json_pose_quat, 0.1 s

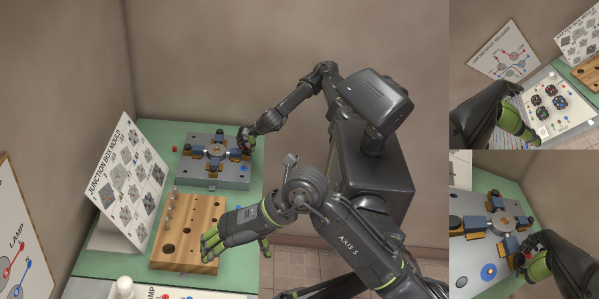R 351 -397 94, 0 0 -100, 66 -75 0, 35, tips 15 22 125, 24 72 126, 6 72 126, -10 40 66, -21 39 60. L 352 389 471, 0 0 -100, -100 0 0, 96, tips 15 12 123, 21 -106 124, 4 -106 125, -13 -107 122, -28 -104 102. Base. Camera 350 936 1173, 5 -77 -63, -100 -9 3
{"right": {"position": [0.351, -0.397, 0.094], "rotation": [0.001, 0.936, 0.352, 0.000], "gripper": 0.035, "thumb": [0.015, 0.022, 0.125], "index": [0.024, 0.072, 0.126], "middle": [0.006, 0.072, 0.126], "ring": [-0.010, 0.040, 0.066], "little": [-0.021, 0.039, 0.060]}, "left": {"position": [0.352, 0.389, 0.471], "rotation": [0.001, 0.707, -0.707, 0.000], "gripper": 0.096, "thumb": [0.015, 0.012, 0.123], "index": [0.021, -0.106, 0.124], "middle": [0.004, -0.106, 0.125], "ring": [-0.013, -0.107, 0.122], "little": [-0.028, -0.104, 0.102]}, "base": [0.000, 0.000, 0.000]}

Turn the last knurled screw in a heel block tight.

{"right": {"position": [0.351, -0.399, 0.094], "rotation": [0.001, 0.938, 0.348, -0.002], "gripper": 0.032, "thumb": [0.015, 0.025, 0.125], "index": [0.024, 0.068, 0.126], "middle": [0.006, 0.069, 0.126]}}
